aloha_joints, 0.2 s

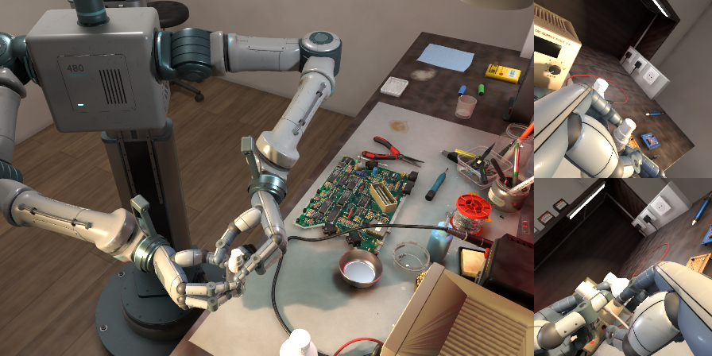R joints 59 3 107 73 -13 15 -28, 604 285 109, 2 100 -2, 100 -2 -2, 24, tips 17 29 122, 24 68 123, 6 67 122, -8 28 65, -17 31 57. L joints 142 88 31 117 26 21 -44, 614 285 147, 59 -74 -31, -77 -64 5, 15, tips 15 -24 122, 15 -71 123, 6 -36 87, -8 -32 78, -18 -32 70. Torso joints 732. Camera 1054 306 694, -76 6 -65, 7 100 0
[2.484, 1.531, 0.540, 2.040, 0.459, 0.362, -0.769, 0.16, 0.015, -0.024, 0.122, 0.015, -0.071, 0.123, 0.006, -0.036, 0.087, -0.008, -0.032, 0.078, -0.018, -0.032, 0.070, 1.038, 0.058, 1.869, 1.274, -0.226, 0.269, -0.496, 0.26, 0.017, 0.029, 0.122, 0.024, 0.068, 0.123, 0.006, 0.067, 0.122, -0.008, 0.028, 0.065, -0.017, 0.031, 0.057, 0.732]

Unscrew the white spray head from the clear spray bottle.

[2.490, 1.584, 0.542, 2.088, 0.342, 0.451, -0.718, 0.16, 0.015, -0.023, 0.122, 0.015, -0.071, 0.123, 0.006, -0.036, 0.088, -0.008, -0.032, 0.078, -0.018, -0.032, 0.070, 1.038, 0.058, 1.869, 1.274, -0.226, 0.268, -0.496, 0.09, 0.018, 0.059, 0.109, 0.023, 0.053, 0.119, 0.005, 0.051, 0.116, -0.008, 0.028, 0.063, -0.016, 0.031, 0.058, 0.732]
